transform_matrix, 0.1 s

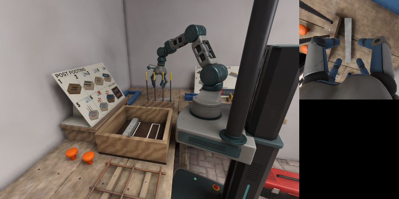R 475 -307 161, 13 7 -99, -13 -99 -9, 77, tips 0 -48 157, 48 0 157, 0 48 157, -48 0 157. Base. Camera 3 673 470, 46 -81 -37, -87 -48 -3
matrix: 0.983 -0.134 0.126 0.475 -0.143 -0.987 0.071 -0.307 0.115 -0.087 -0.990 0.161; gripper: 0.077; thumb: 0.000 -0.048 0.157; index: 0.048 0.000 0.157; middle: 0.000 0.048 0.157; ring: -0.048 0.000 0.157
base: 0.000 0.000 0.000

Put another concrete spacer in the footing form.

matrix: 0.984 -0.135 0.117 0.470 -0.145 -0.986 0.080 -0.308 0.104 -0.095 -0.990 0.118; thumb: 0.000 -0.049 0.157
